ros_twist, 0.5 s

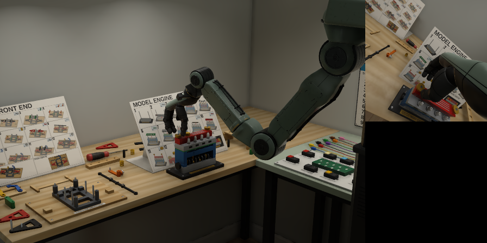R 706 143 994, 0 0 -100, 100 1 0, 36, tips 11 27 148, 31 82 150, 8 82 150, -14 48 79. Base. Camera -875 1418 1648, 74 -61 -29, -64 -77 0

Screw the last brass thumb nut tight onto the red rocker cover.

twist: {linear: {x: 0.042, y: 0.026, z: -0.001}, angular: {x: 0.00, y: 0.00, z: 0.00}}
gripper: {position: 0.036}
thumb: {thumb_x: 0.013, thumb_y: 0.009, thumb_z: 0.001}
index: {index_x: 0.000, index_y: 0.000, index_z: 0.000}
middle: {middle_x: 0.000, middle_y: 0.000, middle_z: 0.000}
ring: {ring_x: 0.000, ring_y: 0.000, ring_z: 0.000}
cmd_vel: {linear: {x: -0.001, y: 0.000}, angular: {z: 0.003}}
